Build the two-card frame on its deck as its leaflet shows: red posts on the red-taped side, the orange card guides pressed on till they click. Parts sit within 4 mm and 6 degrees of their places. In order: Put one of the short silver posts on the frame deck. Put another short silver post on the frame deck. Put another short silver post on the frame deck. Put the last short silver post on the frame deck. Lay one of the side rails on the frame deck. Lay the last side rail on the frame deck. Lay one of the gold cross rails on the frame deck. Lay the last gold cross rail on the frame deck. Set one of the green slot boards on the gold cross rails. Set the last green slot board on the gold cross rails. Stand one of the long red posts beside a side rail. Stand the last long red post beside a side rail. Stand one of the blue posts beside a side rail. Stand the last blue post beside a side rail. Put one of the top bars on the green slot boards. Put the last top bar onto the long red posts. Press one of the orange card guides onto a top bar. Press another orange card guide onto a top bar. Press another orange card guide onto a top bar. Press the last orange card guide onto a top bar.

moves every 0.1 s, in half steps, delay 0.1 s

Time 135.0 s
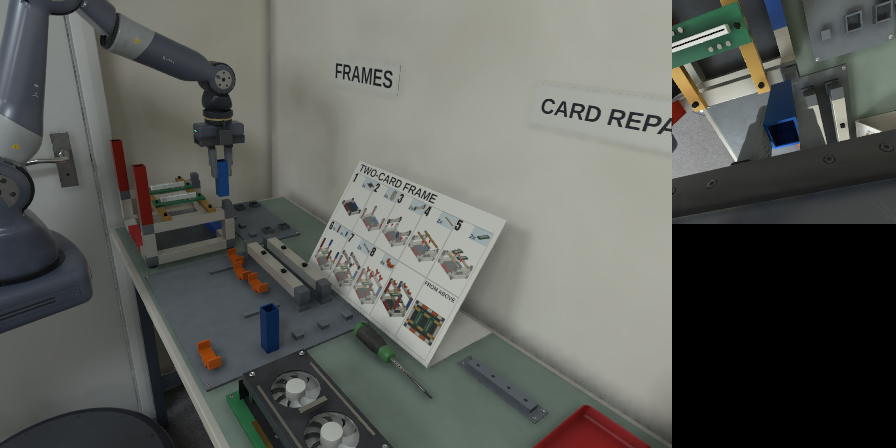C524 R430587508499600499581502558025e374488459

R444498590
R442498591
R442498589
R444500588
R442498589
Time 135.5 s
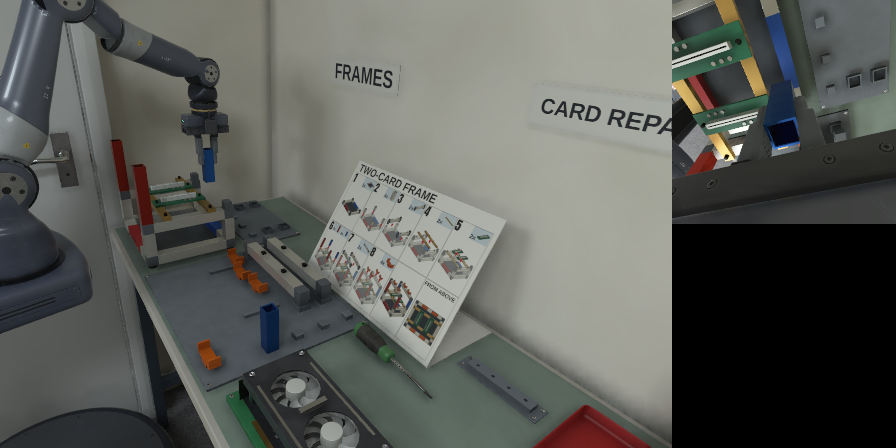C524 R414587533499600499581501558025e371491470

R444498588
R444498588
R451504576
R457508562
R474512541
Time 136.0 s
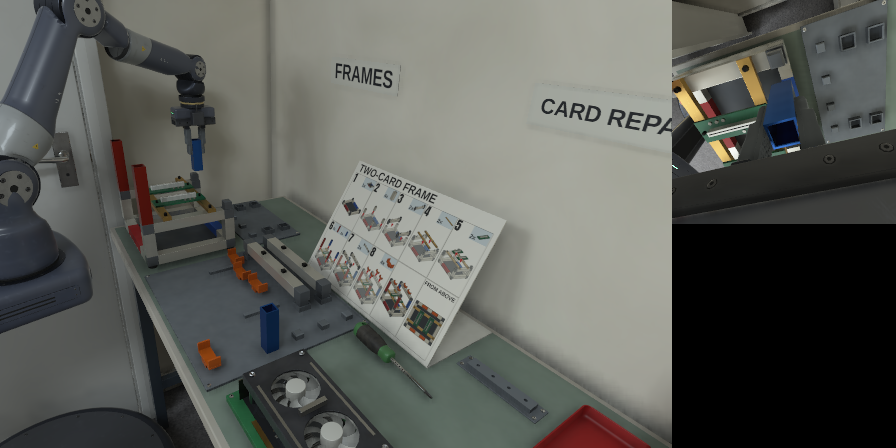C524 R401587554499600499581501558025e368498484

R488514518
R497510503
hold
R499498498
hold
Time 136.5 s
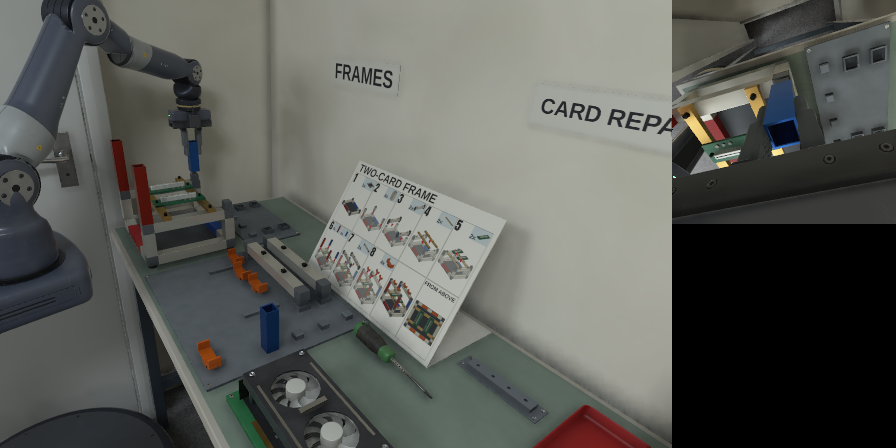C524 R396591562499600499581501558025e367501489

hold
hold
R503498495
R502498493
hold
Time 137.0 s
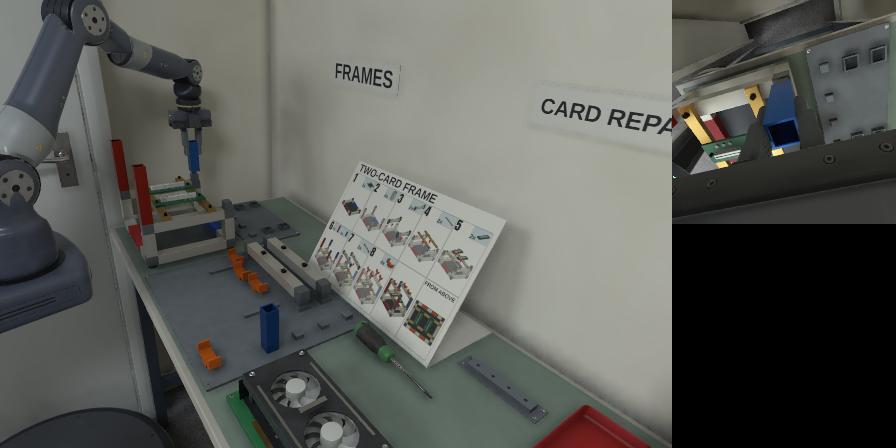C524 R396591562499600499581501558025e367501489

hold
R499498498499500498500
hold
R499500496
R498506494
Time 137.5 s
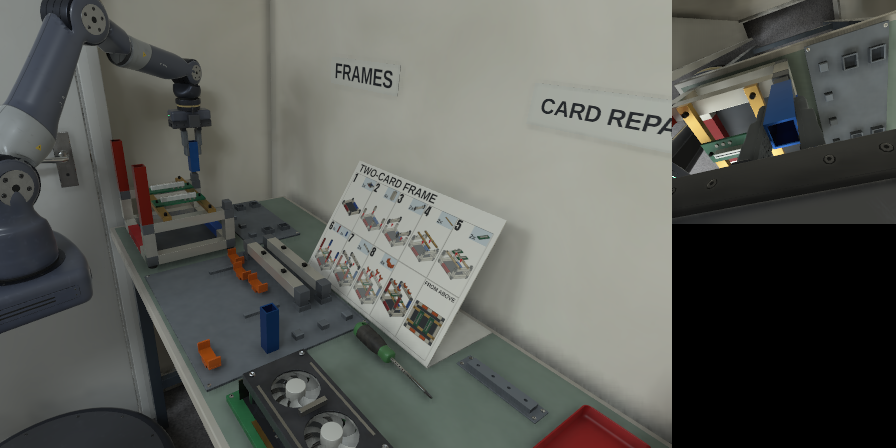C524 R396591562500600499581501558025e367501489

R496508495502500499500
R497510497
R499508498
R501510498
R501510498
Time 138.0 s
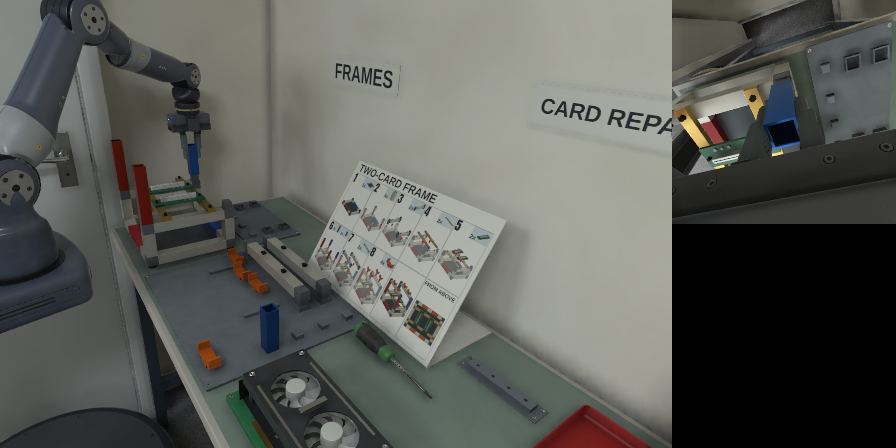C524 R395593562500600499581500558025e367501489

R501510496
R499508496
R499508498
R499510498
R499510498
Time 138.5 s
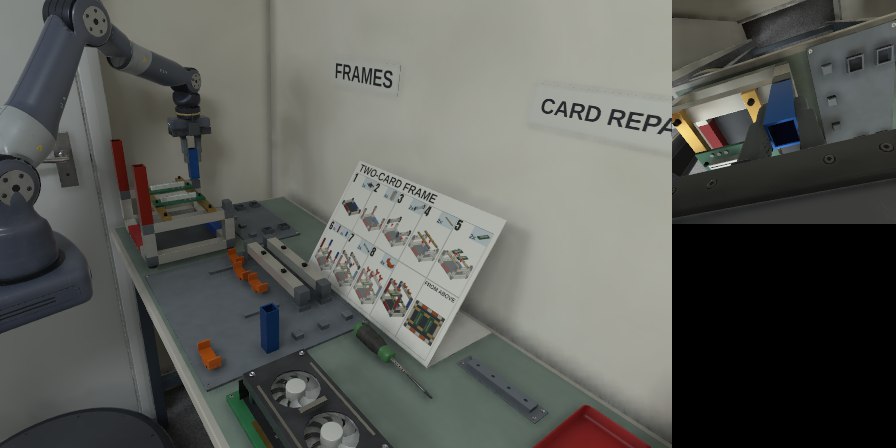C524 R395596562500600499581500558025e367502490

R501508498
R501504498
hold
hold
R501500498500500500512
hold
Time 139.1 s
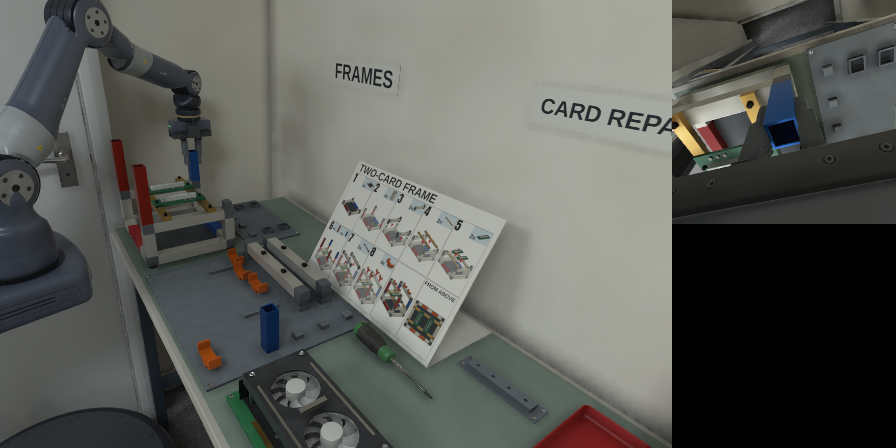C524 R395598562500600500581500558025e368502490

R499498498
hold
hold
hold
R501484496
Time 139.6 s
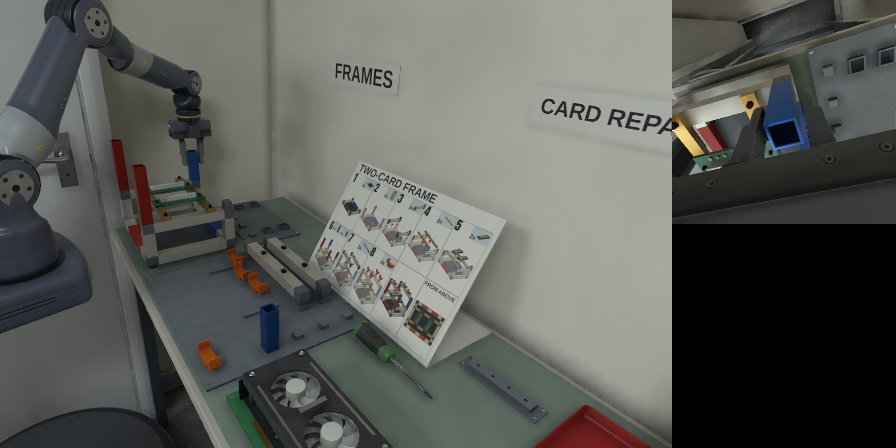C524 R395598562500600499581500558037e368503490

R501468496
R501446496
R502434493500502500500
R510444476500508500500
R521462457500512500500
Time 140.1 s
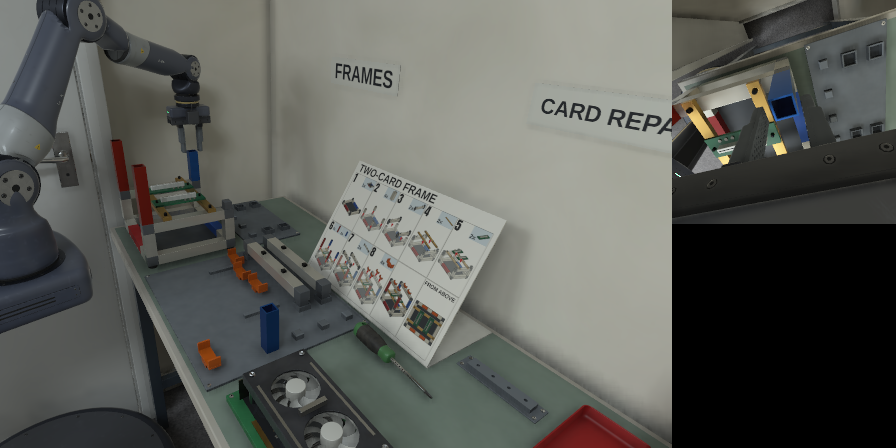C524 R396586561500600500582500557037e367500487

R533484433500518500500
R543500415500524500500
R546510406500526500500
R548514406500526500500
R547516408500528500500
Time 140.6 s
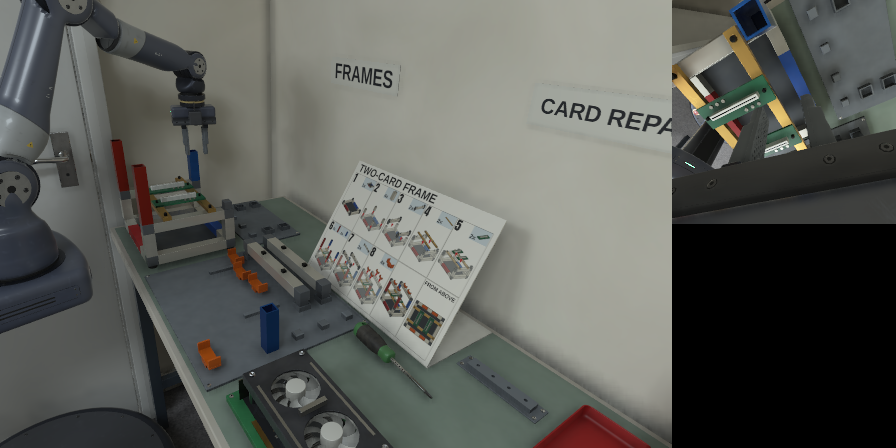C524 R406585541500600500592500540037e368492474

R546516406499528498500
R548514406499526498500
R548514406500528500500
R548516404498528501500
R546516406498526501500
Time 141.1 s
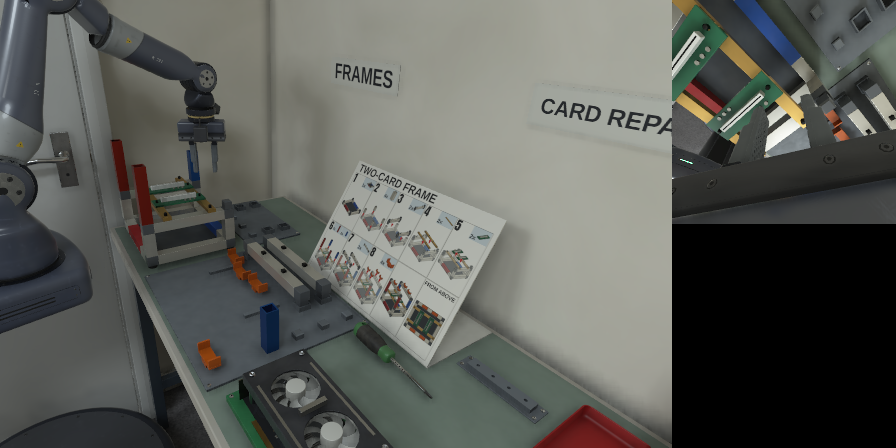C524 R419589516500600500599500514037e370488462

R548516404500526500500
R549514407499528498500
R548514406499528498500
R545516409500526500500
R546516406500526500500
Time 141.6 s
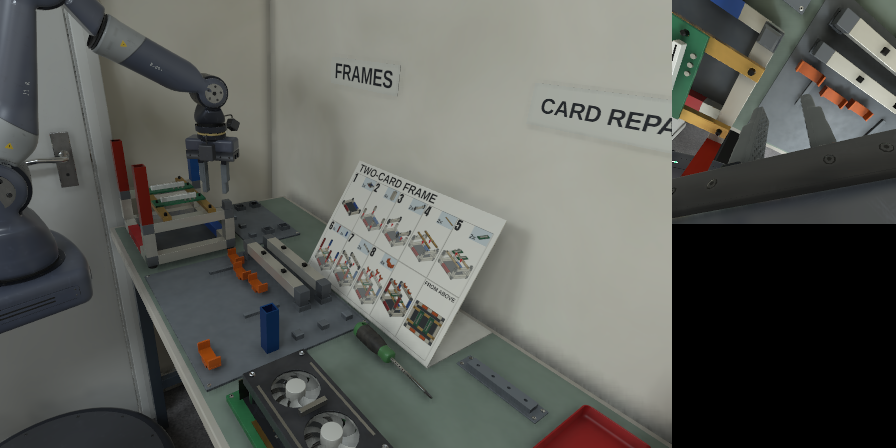C524 R432594490500600500599500489037e373486453

R548516406498528501500
R548516406498528501500
R547516408499526498500
R546516406499526498500
R548516406498528501500
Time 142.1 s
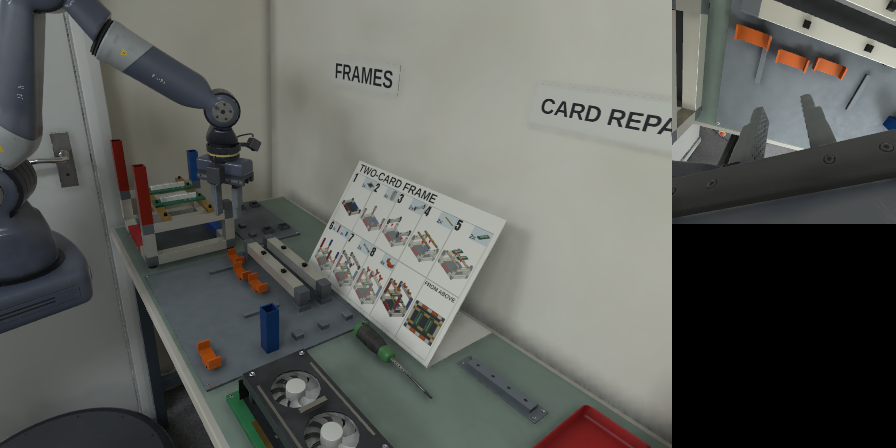C524 R445598465500600501593500464037e380487446

R549516407498528501500
R549516407499528498500
R546516406499528498500
R546516406498526501500
R548516406498526501500
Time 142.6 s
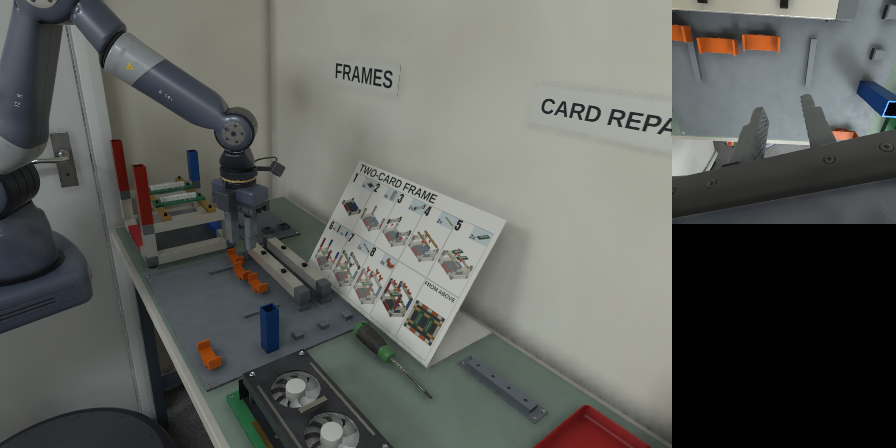C524 R458603440499600500581501441037e390491438

R547516408499528498500
R546516406499528498500
R546516410500526500500
R541518422500522500500
R532520435498520499500
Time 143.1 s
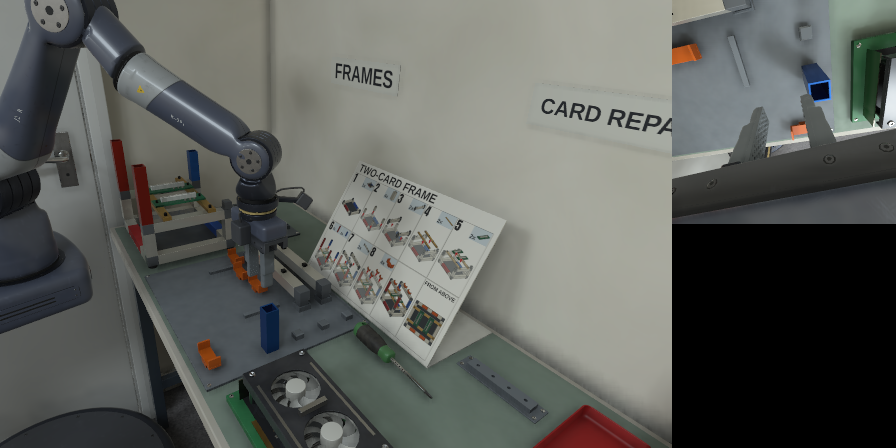C524 R471608416499600501564501423037e401499427

R520520459498512499500
R510520483500506500500
R503512495
hold
hold
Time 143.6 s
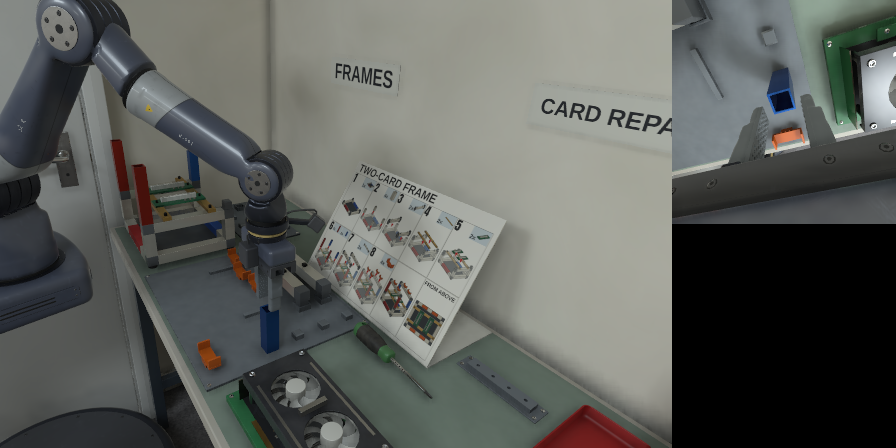C524 R475612408499600501558501418037e407504422

hold
hold
R497500503
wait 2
R499498502
hold
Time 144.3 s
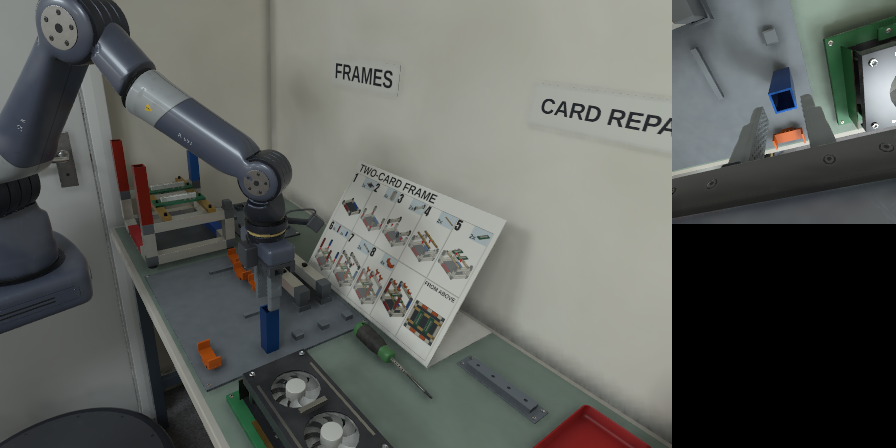C524 R474612408499600500558501418037e407504422

hold
R501506502
R502516501
R502530501498498499500
R500540500
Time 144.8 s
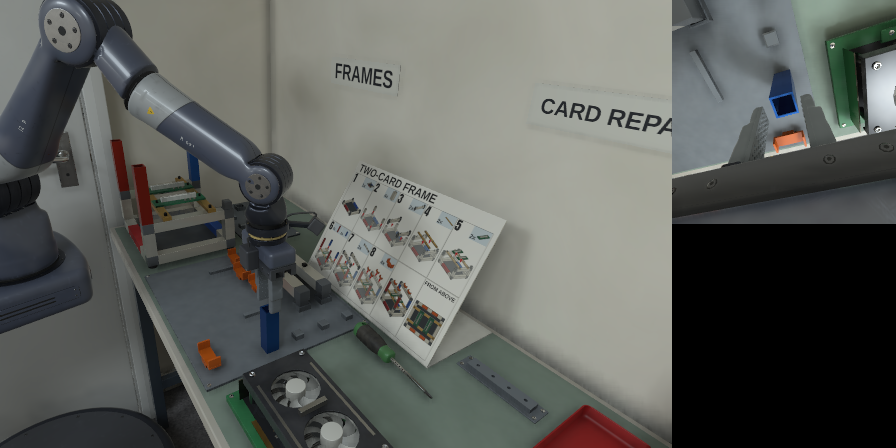C524 R475615409499600500558501418037e408505422

R498544501500500500500
R498540501
R500530500
R498520501
R498508501
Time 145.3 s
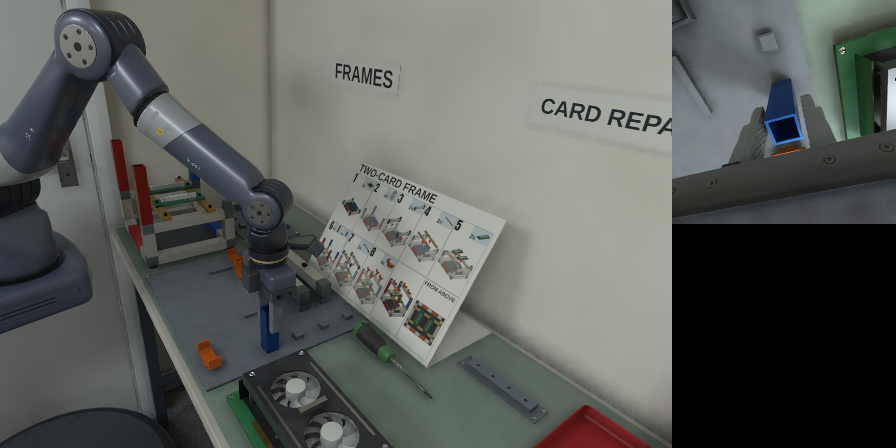C524 R475625409499600500558500419037e413510421

R498502501
hold
R500498500500500500463
hold
hold
hold
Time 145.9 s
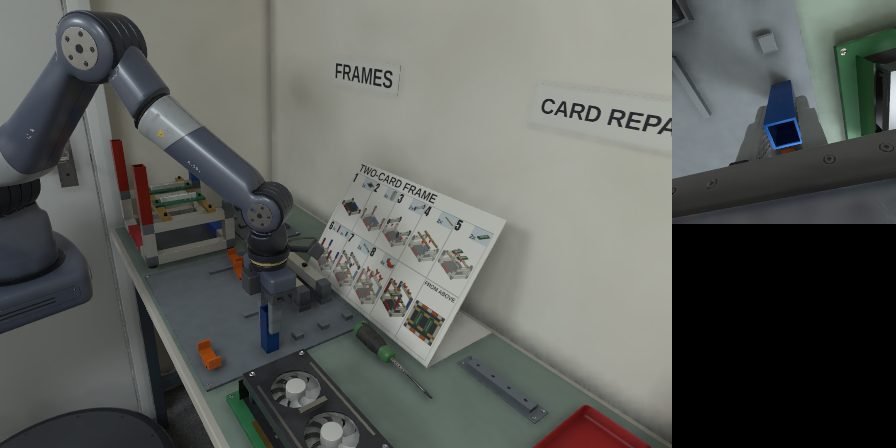C524 R475626409499600500558500419025e413510421

hold
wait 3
R498486501
R497472503
R493456512
R489448526
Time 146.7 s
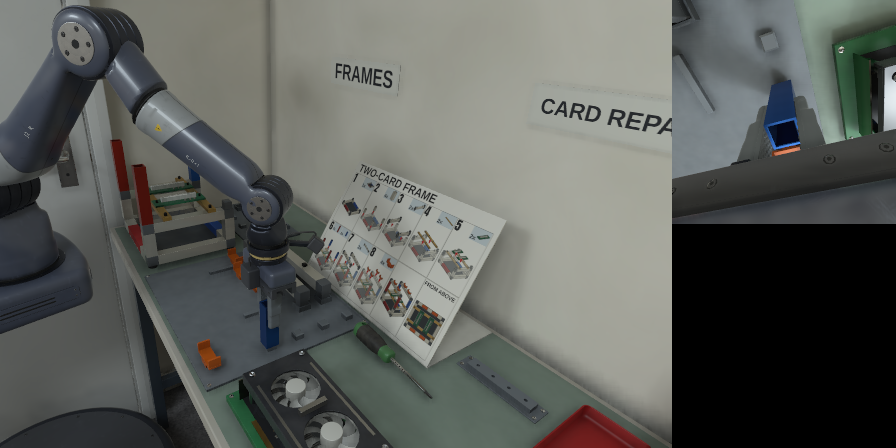C524 R475622409499600500558500419025e412509422

R477452552
R467464574
R461468590
R459470592
R459470592
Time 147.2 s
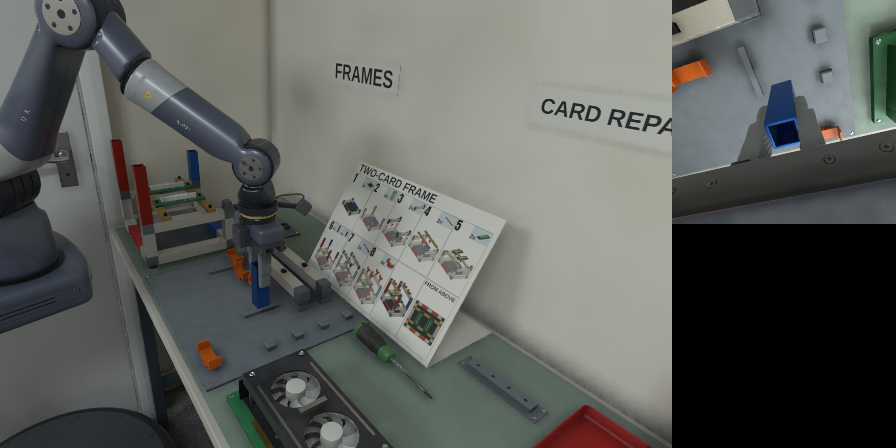C524 R467611427500600499558500419025e403500430

R459470592
R461470590
R459470592
R460470594
R461472592
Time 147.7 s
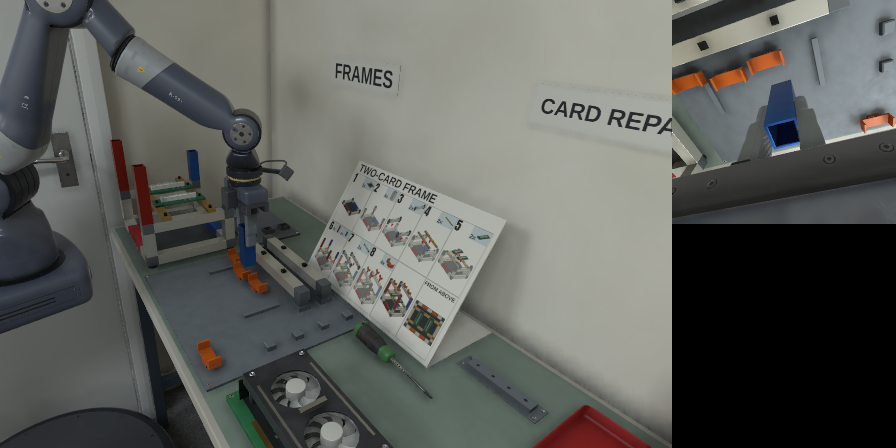C524 R457603452500600499558499419025e392493441

R461472590
R461472590
R459470592
R461470592
R463470589
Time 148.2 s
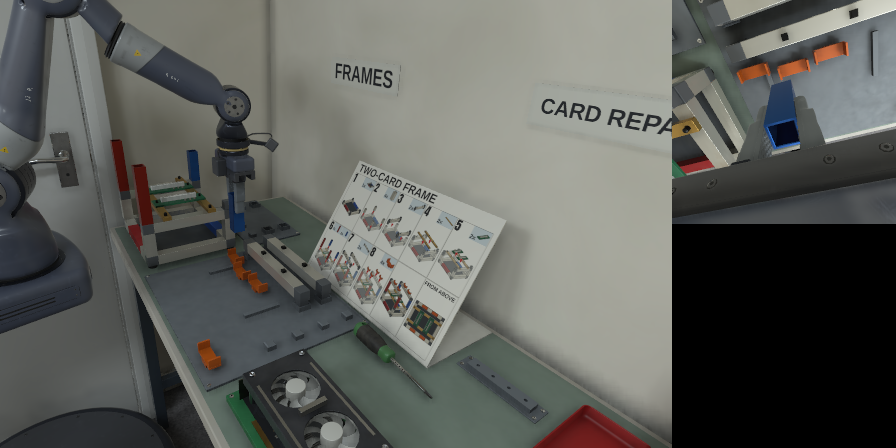C524 R446596477500600499558499419025e383489449

R461470590
R461472590
R461474590
R466484578
R473492566
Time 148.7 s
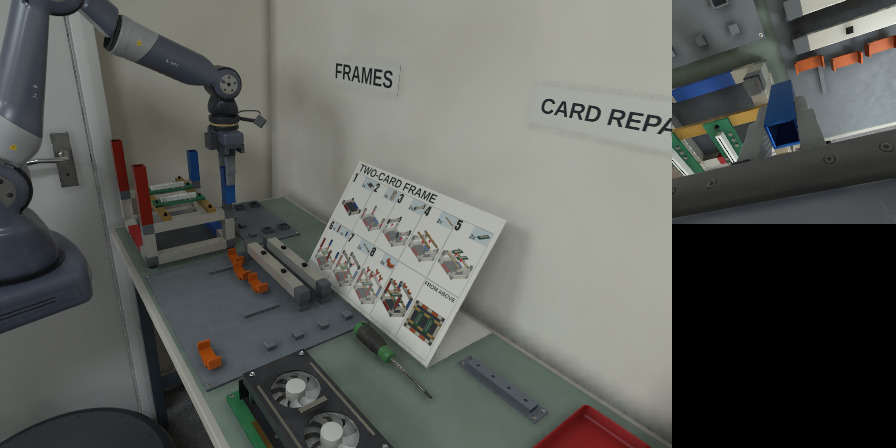C524 R436588501500600499558499419025e377488456

R482506540
R491512519
R496510507
hold
hold
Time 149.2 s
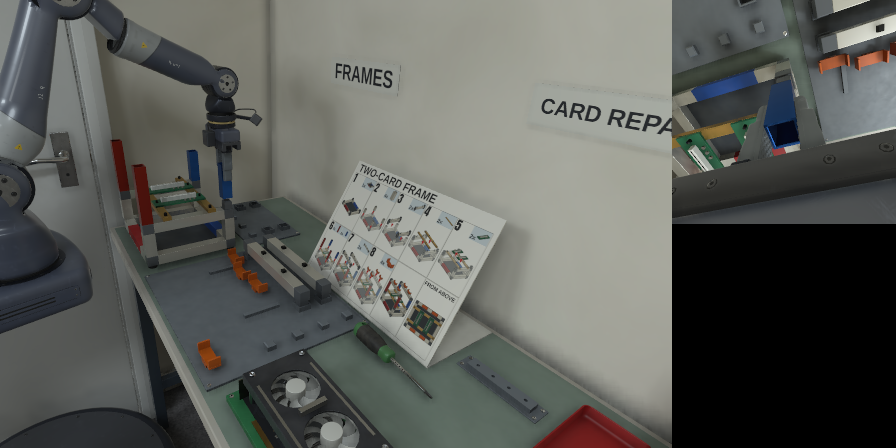C524 R432590509500600499558499419025e377490461

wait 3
R501498496
hold
R501498496
hold
hold
R499500498
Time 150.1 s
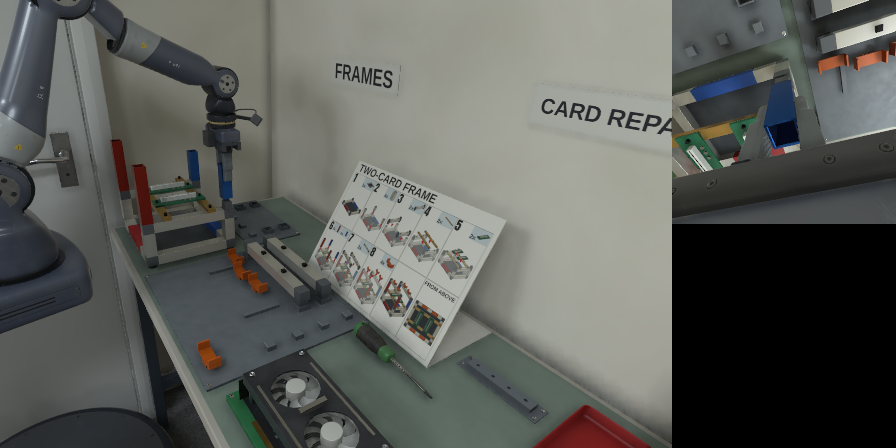C524 R433590509500600499558500419025e377490461

R499504498
R499508498
R499510498
R499510498
R499510498
R499510498
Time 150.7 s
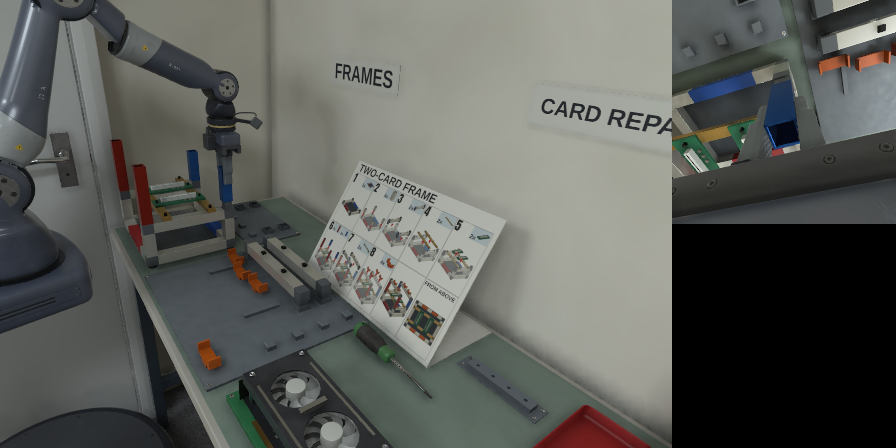C524 R433592509500600499558499419025e378490462

R499512498
R499510498500502500500
R499510498
R499510498
R499510498
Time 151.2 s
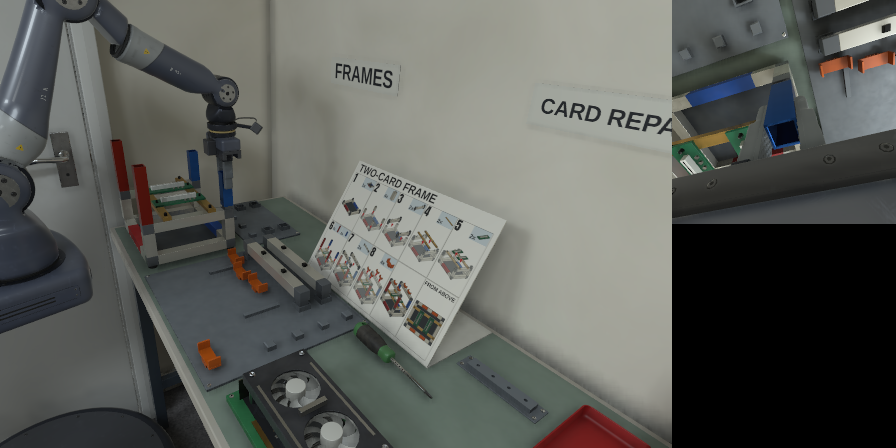C524 R433595509500600499558500418025e379491462

R499510498
R499508498
R499504498
hold
hold
R499502498500500500512
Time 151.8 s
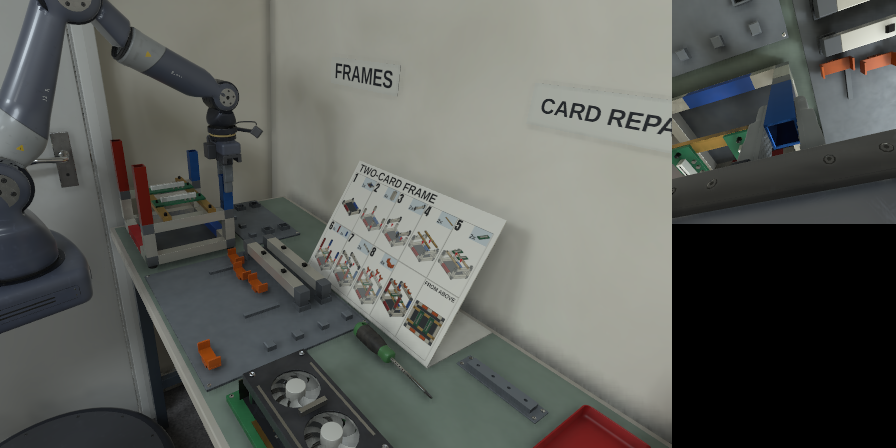C524 R433597509500600499558500418025e380491463

R499500498
hold
hold
hold
R499484498
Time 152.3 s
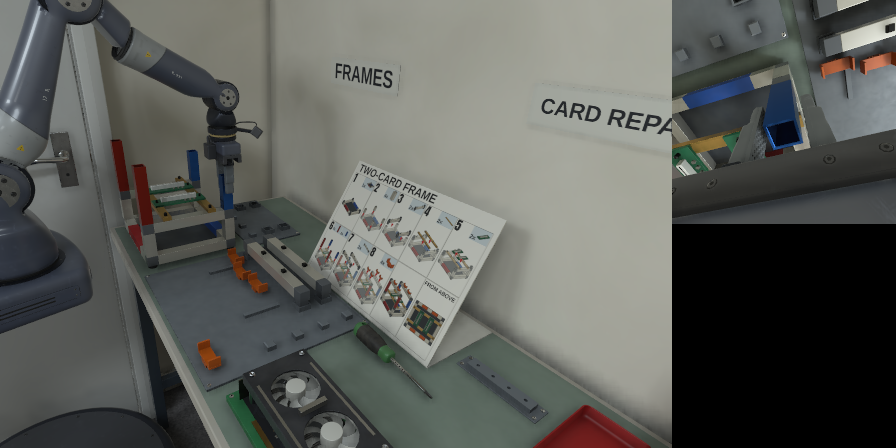C524 R433598509500600499558500418037e380491463

R499468498
R501448498500498500500
R503436495500496500500
R507444490500490500500
R514462482500482500500
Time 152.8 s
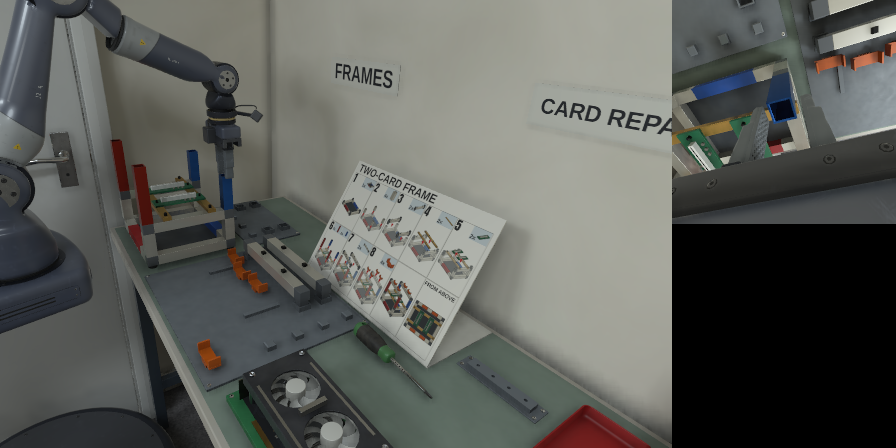C524 R433586508500600499559500420037e376489460

R522478473500472500500
R527488470500466500500
R528494467500464500500
R528500467500464500500
R528510465500464500500
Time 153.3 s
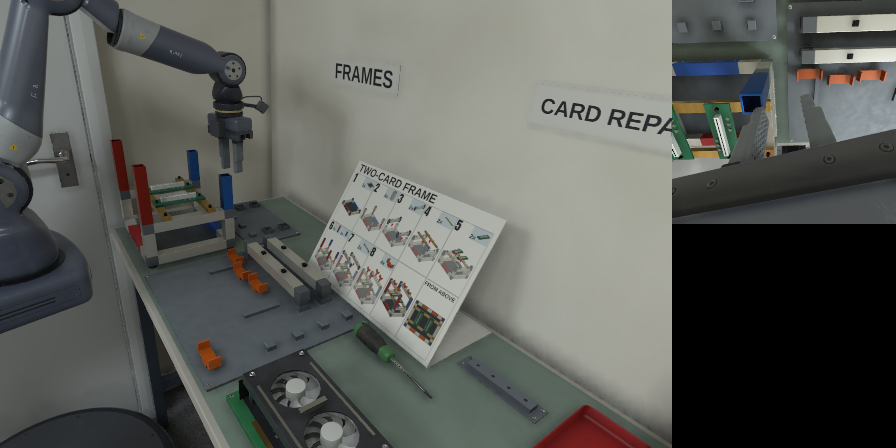C524 R440582501500600500580500440037e377488456

R528522465500464500500
R528532465500464500500
R528536465500464500500
R528538467500464500500
R528540467499464498500
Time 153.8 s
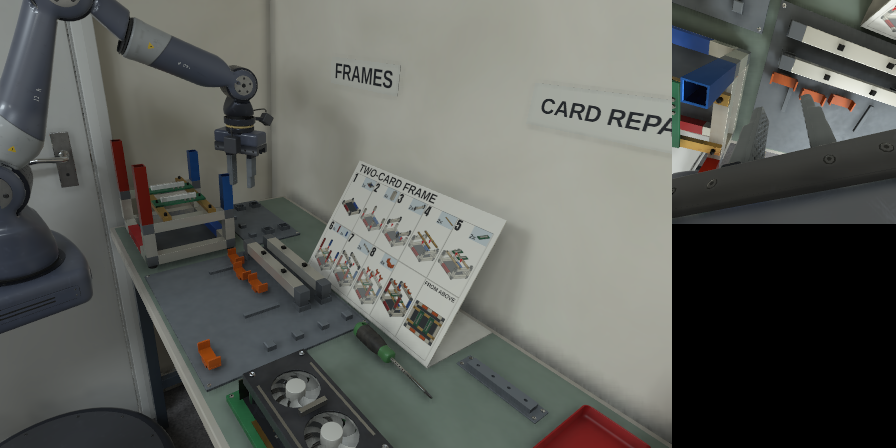C524 R448589492499600500595501470037e382490455

R528540467499464498500
R528540465500464500500
R528540465500464500500
R528538467500464500500
R528538467500464500500
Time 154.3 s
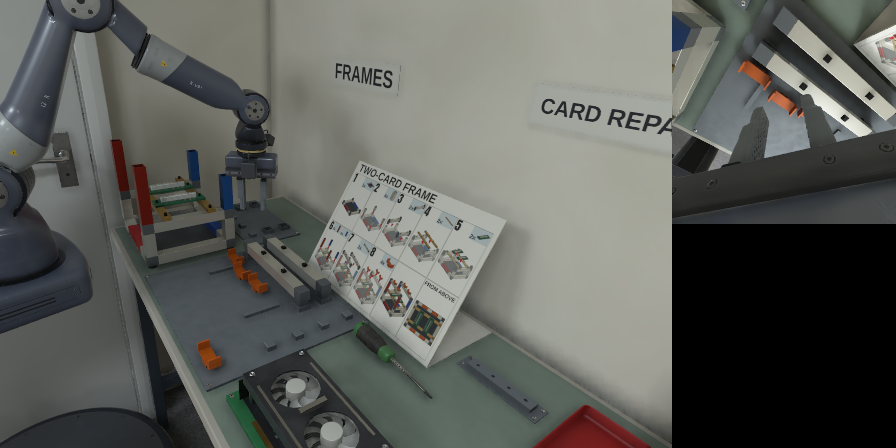C524 R455600483499600500600501503037e391494455

R528540467499464498500
R528540465499464498500
R526538468500464500500
R528540465500464500500
R526540468499464498500
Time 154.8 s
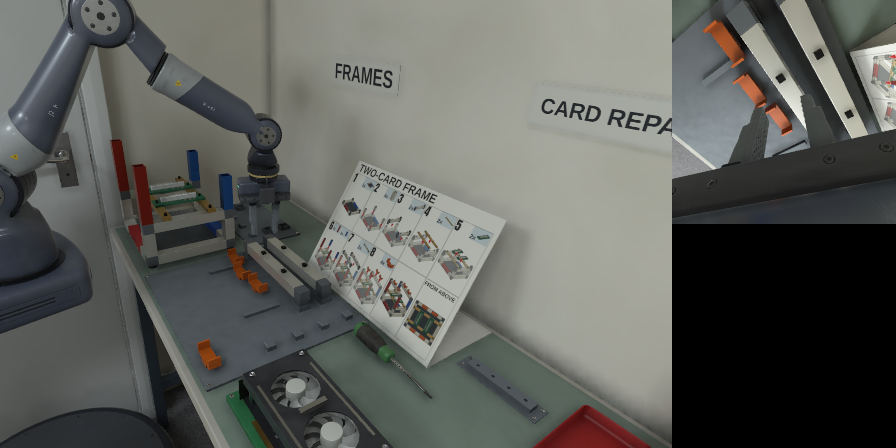C524 R463611474498600500593501537037e400500453

R525542470499468498500
R520540476500474500500
R512534484500484500500
R506524490500490500500
R501512496
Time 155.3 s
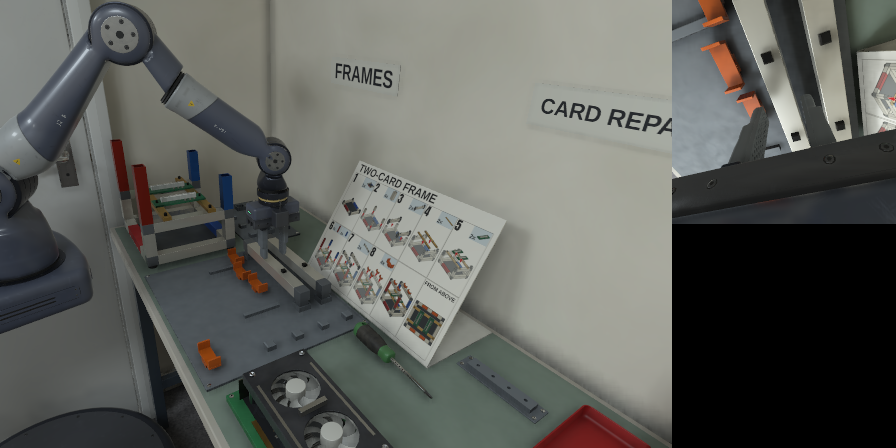C524 R469622468499600500582501557037e408506452

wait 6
R498498501
hold
hold
hold
R499508498501500498500
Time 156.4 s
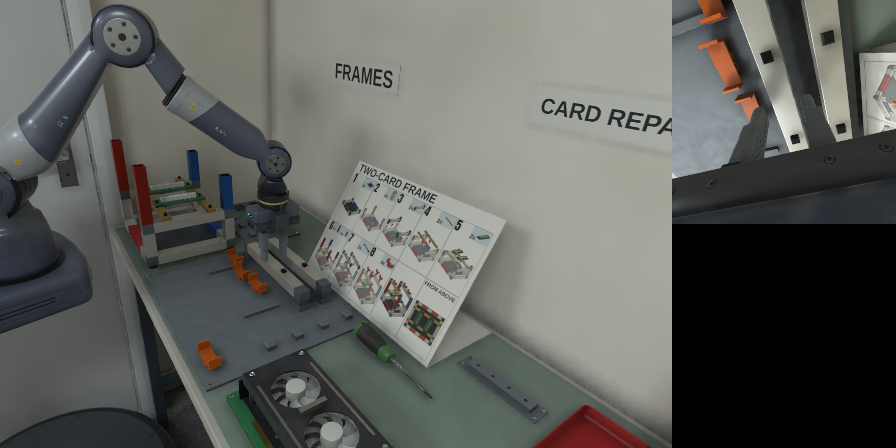C524 R468623468499600500581501558037e409507452

R499518496
R499532496
R498538499
R498532501
R498522501
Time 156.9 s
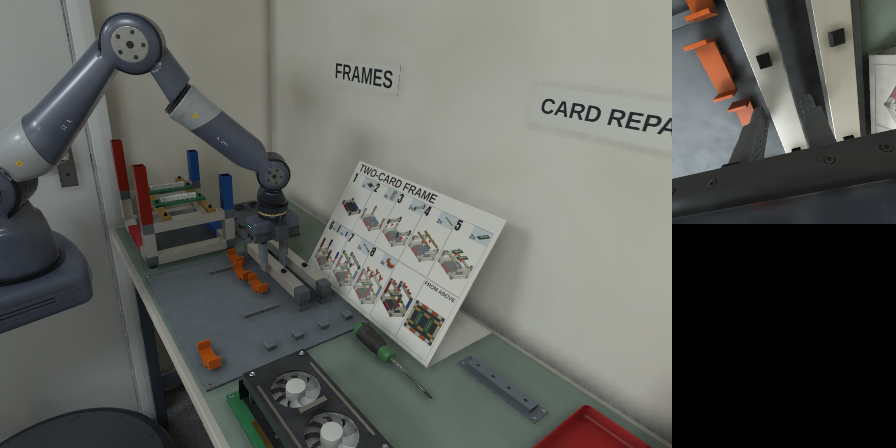C524 R468630468499600500581500558037e411510452

R500510500
hold
hold
R498498499500500500463
hold
hold
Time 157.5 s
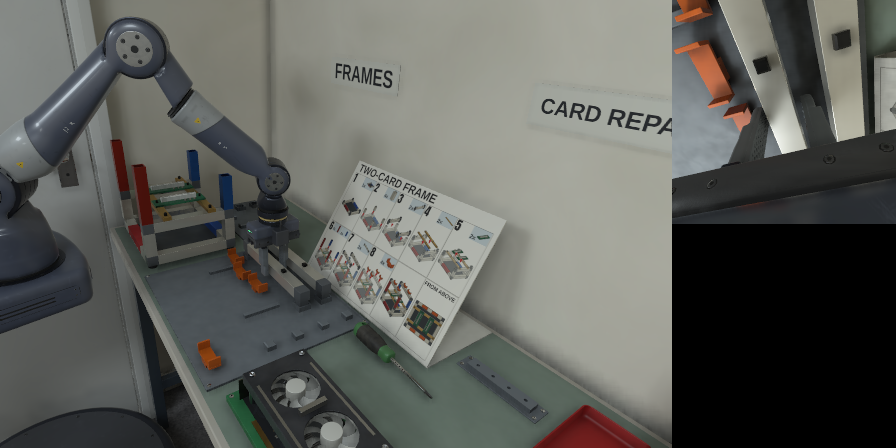C524 R468632468500600500581500558034e413511453

hold
hold
hold
R500486500
R500468500
R497440503
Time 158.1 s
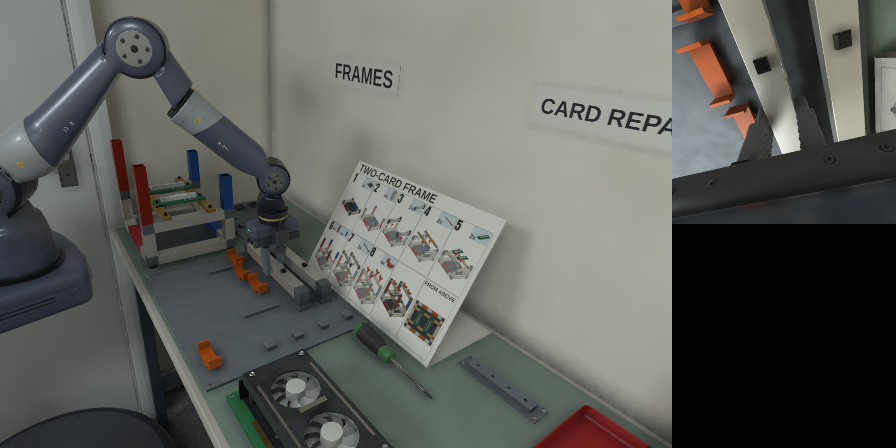C524 R468631468499600500581500558025e412511453

R491418507
R487402512
R484398517
R485396519
R483394519
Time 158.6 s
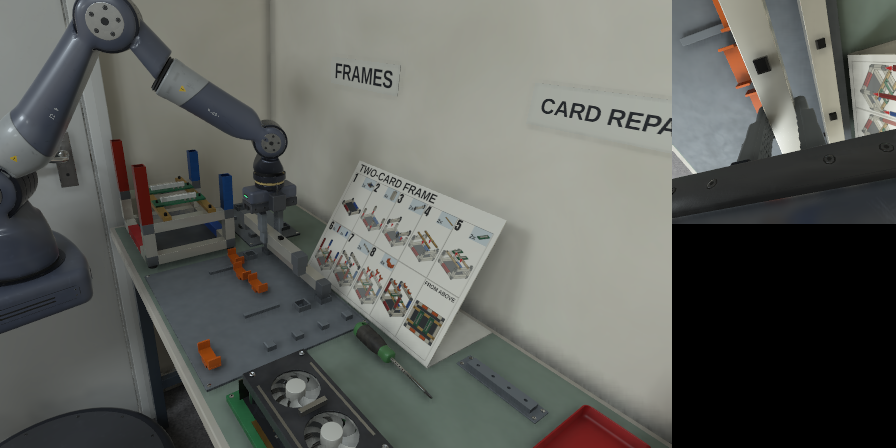C524 R466610470500600500581500558025e401500451

R483396519
R483396519
R483402519
R481412522
R472440533
